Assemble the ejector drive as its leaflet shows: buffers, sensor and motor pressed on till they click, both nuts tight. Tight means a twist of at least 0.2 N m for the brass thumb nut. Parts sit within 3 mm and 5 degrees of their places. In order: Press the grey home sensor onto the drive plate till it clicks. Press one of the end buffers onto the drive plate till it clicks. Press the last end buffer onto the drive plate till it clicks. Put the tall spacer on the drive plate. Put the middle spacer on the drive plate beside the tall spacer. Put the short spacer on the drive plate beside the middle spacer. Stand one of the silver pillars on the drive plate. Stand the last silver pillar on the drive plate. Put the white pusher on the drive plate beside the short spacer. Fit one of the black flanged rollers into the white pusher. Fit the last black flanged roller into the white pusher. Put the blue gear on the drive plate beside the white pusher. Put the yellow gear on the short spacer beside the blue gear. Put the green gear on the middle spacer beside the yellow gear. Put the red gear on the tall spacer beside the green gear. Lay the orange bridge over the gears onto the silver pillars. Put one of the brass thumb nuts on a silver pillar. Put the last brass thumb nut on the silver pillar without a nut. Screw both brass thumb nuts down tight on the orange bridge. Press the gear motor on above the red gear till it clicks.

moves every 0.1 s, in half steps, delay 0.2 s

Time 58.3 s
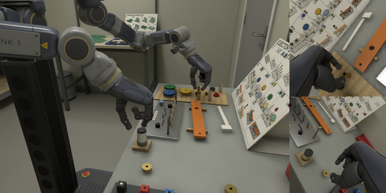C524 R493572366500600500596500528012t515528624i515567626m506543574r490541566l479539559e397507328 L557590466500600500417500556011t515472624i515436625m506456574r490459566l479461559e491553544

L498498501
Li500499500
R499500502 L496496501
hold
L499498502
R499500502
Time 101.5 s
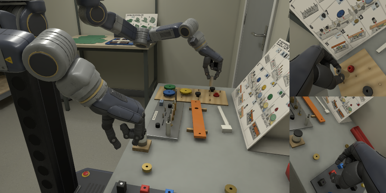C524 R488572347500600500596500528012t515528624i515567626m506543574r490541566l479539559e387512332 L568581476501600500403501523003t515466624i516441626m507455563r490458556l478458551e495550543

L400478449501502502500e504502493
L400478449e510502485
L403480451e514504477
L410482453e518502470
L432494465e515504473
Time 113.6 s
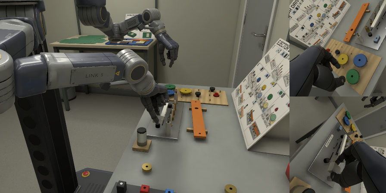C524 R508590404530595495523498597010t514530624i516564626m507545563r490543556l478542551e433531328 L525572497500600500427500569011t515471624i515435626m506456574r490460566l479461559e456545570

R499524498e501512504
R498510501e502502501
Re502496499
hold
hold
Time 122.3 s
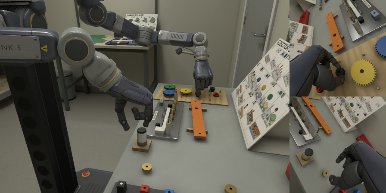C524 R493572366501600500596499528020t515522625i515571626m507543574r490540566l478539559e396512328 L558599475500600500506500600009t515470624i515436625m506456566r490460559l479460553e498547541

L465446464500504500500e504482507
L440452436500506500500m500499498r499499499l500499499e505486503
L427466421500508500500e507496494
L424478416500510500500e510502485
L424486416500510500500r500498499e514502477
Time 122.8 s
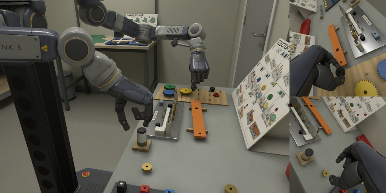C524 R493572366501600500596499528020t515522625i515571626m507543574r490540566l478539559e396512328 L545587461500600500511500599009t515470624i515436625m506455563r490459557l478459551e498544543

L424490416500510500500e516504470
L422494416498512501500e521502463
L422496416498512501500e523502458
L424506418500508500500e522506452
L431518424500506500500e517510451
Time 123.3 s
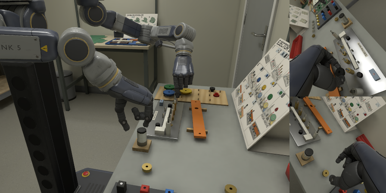C524 R493572366501600500596499528020t515522625i515571626m507543574r490540566l478539559e396512328 L526585439500600500520500598009t515470624i515436625m506455563r490457556l478459551e503544534

L452528449498504501500e507514465
L474536476
L490524493
hold
hold
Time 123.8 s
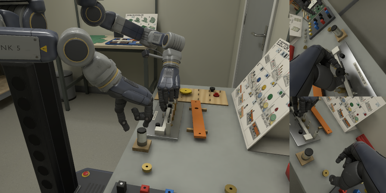C524 R493572366501600500596499528020t515522625i515571626m507543574r490540566l478539559e396512328 L515592427500600500523500597009t515470624i515436625m506455563r490457556l478459551e505548526

hold
hold
L499500502
L497504503
L497506503
L497506503
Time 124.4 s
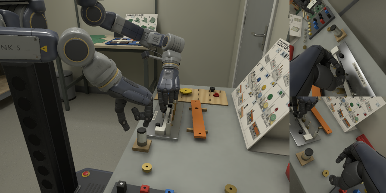C524 R493572366501600500596499528020t515522625i515571626m507543574r490540566l478539559e396512328 L515593427500600500523500597009t515470624i515436625m506455563r490457556l478459551e505548526

L499506502
L499506502
L499508502
L499510502
L499510502
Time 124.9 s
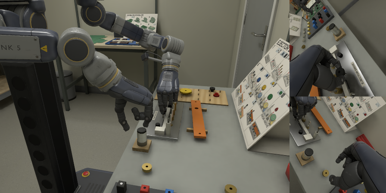C524 R493572366501600500596499528020t515522625i515571626m507543574r490540566l478539559e396512328 L514595427500600500523500597009t515470624i515436625m506455563r490457556l478459551e504549526

L499510502
L499508502
L498508501
L498508501
L499506502t501491498i501510498
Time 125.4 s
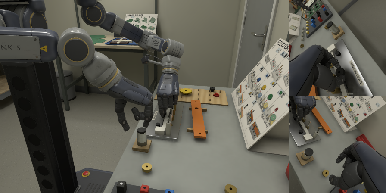C524 R493572366501600500596499528020t515522625i515571626m507543574r490540566l478539559e396512328 L514597427500600500523500597009t515469624i515436625m506455563r490457556l478459551e503551526

L499502502t500497499i500503499
L499502502t500501500i500499500
Lt500502500i500498500
Lt500503500i500497500
Lt500503500i500497500
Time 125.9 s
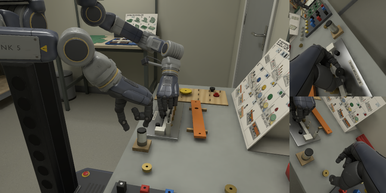C524 R493572366501600500596499528020t515522625i515571626m507543574r490540566l478539559e396512328 L514599427500600500523500597012t515471624i515434625m506455563r490457556l478459551e503551526

hold
L498498501t500503500m500501505r500501502l500501503
Lm500501506r500502506
Lm500500506r500502504l501503504
Lm500500503r500503504l501501505
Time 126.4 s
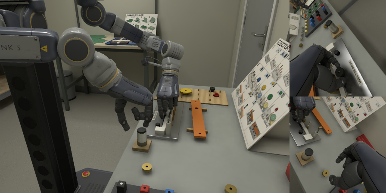C524 R493572366501600500596499528020t515522625i515571626m507543574r490540566l478539559e396512328 L514599427500600500523500597017t514475624i515431625m506456566r490458558l478459553e503551526

Lm500500502r500502503
Lm500500502r500501503
R500500506498498501500t500501500 L499494504m500500502r500500502l500500502
R507510525496488499500 L500474515500498500500m500500502r500500502
R517520545493474498500e549506488 L503454532500494500500m500500502r500500502e502478529
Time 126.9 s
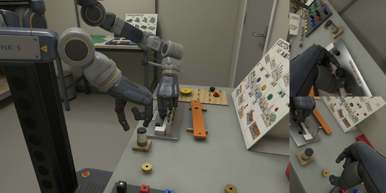C524 R493573366500600499595500530020t515523625i515571626m507543574r490540566l478539559e396512328 L515598428500600500523500597017t514476624i515431626m506456571r490461564l479461559e503551526

R527530567488452493500e573514485 L508446564500482500500m500500502e484478561
R534538584482434488500e592526488 L513448596500466500500m500500502r500499501e460484586
R532542589482424487500e594536494 L515454610500454500500m500500502e441488598
R530540585483422484500e590540501 L512460615501448502500e429492593
R532540582486426481500e588544508 L512462615501444502500e418494586
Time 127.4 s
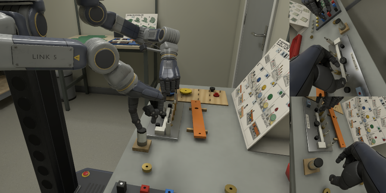C524 R501582384510599490570500571019t515523625i515571626m507543574r490540566l478539559e416518325 L518585447501600500499500600017t514476624i515431626m507456573r490460566l479461559e495547545

R531544580490432480500e582548516 L514464615501440502500e413492575
R523540560496452485500e561542516 L516466614502440501500e412490563
R512532536498474492500 L516466614502444499500e413490552
R504518515499490496500 L513466613502450499500e416488543
R499504504 L512470607501458502500e424486534
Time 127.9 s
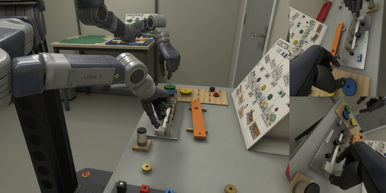C524 R509593403529595492524501597019t515523625i515571626m507543574r490540566l478539559e435528329 L523574482501600500442501582017t514476624i515431626m507456574r490460566l479461559e470545565

L510484580500472500500
L509500552502484499500
L505504524
hold
hold
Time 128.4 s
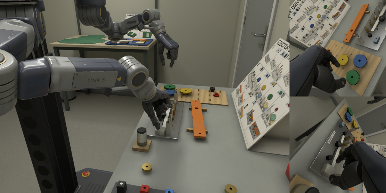C524 R509593403530595492524501597019t515523625i515571626m507543574r490540566l478539559e435529329 L525572498500600500428500569017t514476624i515431626m507456574r490460566l479461559e456544570

hold
L496498501500500500500
L498498501
R498506501
R498520501
R498526501502498499500
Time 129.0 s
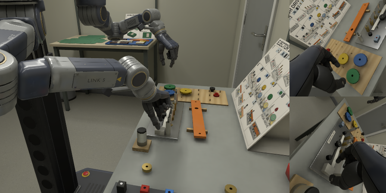C524 R509594403530595492524501597019t515523625i515571626m507543574r490540566l478539559e435529329 L525572498500600500428500569017t514476624i515431626m507456574r490460566l479461559e456544570

R498524501
R498518499
hold
hold
hold
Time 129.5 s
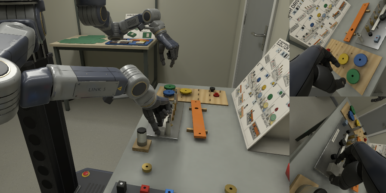C524 R509599403530595493523499597019t515523625i515571626m507543574r490540566l478539559e435533330 L525572498500600500428500569017t514476624i515431626m507456574r490460566l479461559e456544570

Rt500505500i500494500
hold
Rt500505500
Rt500500499i501493500
Ri501493500
Ri501492500
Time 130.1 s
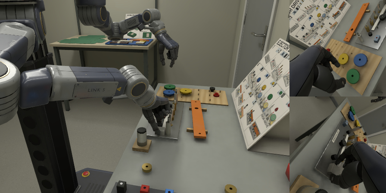C524 R509599403530595494523499597015t515525625i515567626m507543574r490540566l478539559e435533330 L525572498500600500428500569017t514476624i515431626m507456574r490460566l479461559e456544570

Ri501491499
Rt501500500i501495499
R499500498t501506500i501493498m499500499r500500499
Rt501511498i501489496m500500497r500500497l501501498
Rt501515497i502486495
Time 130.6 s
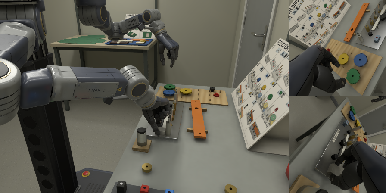C524 R509599403530595493523500597013t515524624i516560626m506543574r490540566l478539559e435533330 L525572498500600500428500569017t514476624i515431626m507456574r490460566l479461559e456544570

Rm500500497r500500497l501501497
Rt501513497i502487496m500500497r500500497
Rt501511498i502489497m500500497l501500498
Rt501513497i502487496m500500497r500500497l500500498
Rt501514496i502486495m500500497l500500498
Rt501510498i502489497m500500497r500501497l500500498
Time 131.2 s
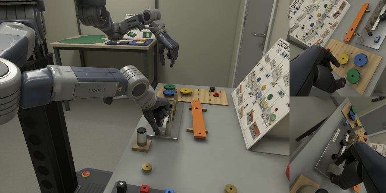C524 R509599403530595493523500597012t515526624i516560626m507544568r490540560l479540554e435533330 L525572498500600500428500569017t514476624i515431626m507456574r490460566l479461559e456544570

Rt501509498i502490497m500500497r500501497l500501498
R500496500t501510498i502489497m500500497l500501498
R499494502t500507499i500492498m500501498r500501499
R500496506r500502500
R500498506m500500501
R501500504t501510498i501493498l501500501
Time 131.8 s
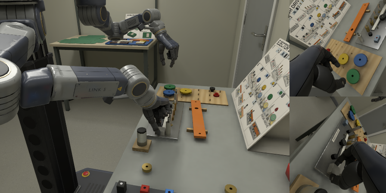C524 R509599403530595493523500597013t515524625i516559626m507545564r490542557l478541552e435533330 L525572497500600500428500569017t514476624i515431626m507456574r490460566l479461559e456544570

Rt501512497i501492497
Rt501513497i501491497m500501499r500500499l500501500 L498500501
R499500502t501515497i502490497l500501499
Rt501516496i502488496m500501498
Rt501517496i502487496r500501499l500500499
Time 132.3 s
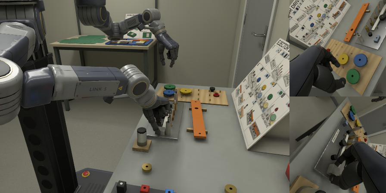C524 R509599403530595493523500597013t515524624i516559626m507545564r490543557l478542552e436533330 L525572497500600500428500569017t514476624i515431626m507456574r490460566l479461559e456544570

Rt501509498i501492498
R499496502t501508499i501493498
R501496504t501508498i501494498m500499501r500499501l501499501
R502498506m500499502
hold
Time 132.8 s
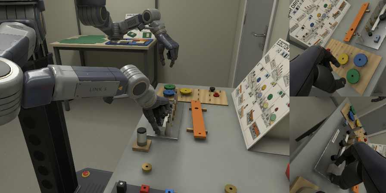C524 R510599404530595493523500597013t515524625i516560626m507545563r490543556l478542551e436533330 L525572498500600500428500569017t514476624i515431626m507456574r490460566l479461559e456544570

R499502502t501511498i501493498
Rt501512497i501492497m500500499
Rt501511498i501493498r499501499l500501499
Rt500509498i500494498r499500500l500501500
Rm500500501
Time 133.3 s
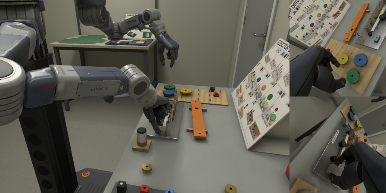C524 R510599404530595493523500597013t515525624i516560626m507544564r490543557l478542552e437533330 L525572498500600500428500569017t514476624i515431626m507456574r490460566l479461559e456544570

Rl500499501
R500498500t501510498i501492498
R500496500t501508498i501493498
Rt501509498
R499496498t501510498i501491497l501501500
R499498496t501512498i501490497m500500499r500501499l501501499
R499502496t502513497i502488496m500501498l500501499
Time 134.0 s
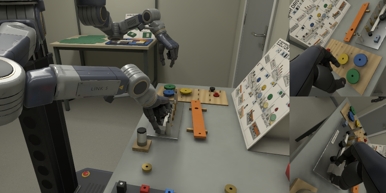C524 R510599405530595493523500597013t515525624i516560626m507544565r489542558l478541553e436533330 L525572498500600500428500569017t514476624i515431626m507456574r490460566l479461559e456544570

Rt501514497i502487496
Rt502515496i503485495r500500499l500500499
Ri502485495
hold
Rt501513497i502486496
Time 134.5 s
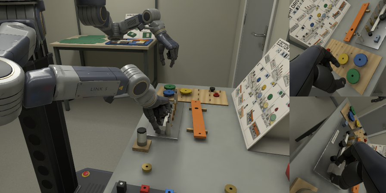C524 R510599404530595493523500597012t515526624i516561626m507545563r490543556l478542551e436533330 L525572498500600500428500569017t514476624i515431626m507456574r490460566l479461559e456544570

Rt501507499i501493498 L510502497500498500500t501504500i500496500
Rt501500500i501500500 L534510495500496500500
Rt500498500i500501500 L559520489500492500500i500497500
Rt500497500i500502500 L582526487500486500500t500501500
Rt500496500i500503500 L596530485500482500500e573498473
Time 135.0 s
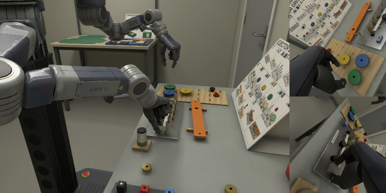C524 R510599404530595493523500597014t515525624i516562626m507545563r490543556l478542551e436533330 L532574496500600500426500567023t515479624i515427626m507456574r490460566l479461559e462545568

R498498501t500495500i499510499m500500502r500499502l500499501 L599532484499478498500e572498469
R494486493500504500500t500498500i499511499m500498506r500497503l501497503e496484495 L599532484501476498500e570502461
R488464480501510502500t500501500i498512499m500498507r500498506l501498505 L599532484501476498500e568502456
R479446456502528508500i499505500m499499508r500499504 L598530485499478498500e565500452
R470436430506554515500t500502500i500499500r500500503 L596532485499480498500e562500449
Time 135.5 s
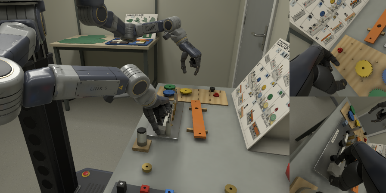C524 R509595402529595492527500596022t515521624i515573625m507543568r490540559l478539554e434529329 L560584492499600500414499551023t515480624i515427626m507456574r490460566l479461559e482544559

R463434415512574520500m500500504r500500502l500500502 L580530488501486498500e551500454
R460438412516584520500i500497500m500500502r500500502 L552528491501492498500e532504466
R460442410518584518500r500500502l500500502 L526518497e515504481
R462442409519578515500r500500502 L508508500499498498500
R465454421518562512500r500500502l501500502 L501502502499498498500
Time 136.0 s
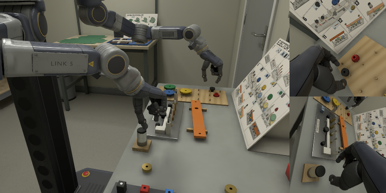C524 R500580382509599491576499564020t515522624i515572625m506543574r490540563l478539557e410515325 L578592489499600500409499541023t515479624i515427626m507456574r490460566l479461559e493545548

R474476445510538505500r500500502
R485494469505518503500
hold
R499500498
hold
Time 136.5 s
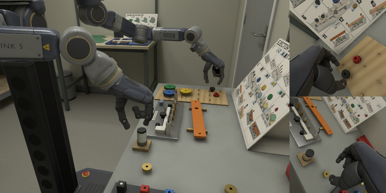C524 R493572366500600501596500528020t515522624i515572625m506543574r490540566l479539559e396512328 L579592489500600500408500540023t515479624i515427626m507456574r490460566l479461559e493545548

hold
L496514501
L496530501499500498500t500496500i500504500
L497532503t500495499i500505499
L499524502t500497500i500503500
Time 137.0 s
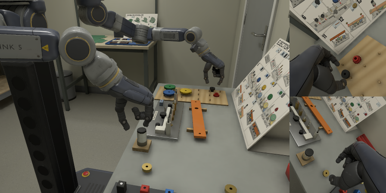C524 R493572366500600501596500529020t515522624i515572625m506543574r490540566l479539559e396512328 L578596489500600500409500540022t515479624i515428626m507456574r490460566l479461559e492547548

L498514501t500496499i500504499
Lt500500501i499500500
L498498501t500497499i500504499
Lt500499501i500501501
Lt500496500i500503500
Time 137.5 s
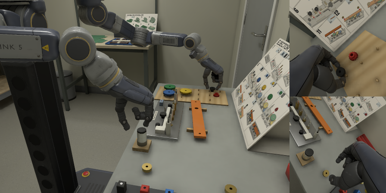C524 R493572366500600501596500529020t515522624i515572625m506543574r490540566l479539559e396512328 L578599489500600500408500540016t515475624i515432625m507456574r490460566l479461559e492549547

L498500501i500503501
Lt500496500i500505500
Lt500499500i500502500
Lt500494499i501506498m500500499r500500499l500500499
Lt501489497i502510497m500500497r500500497l500500497
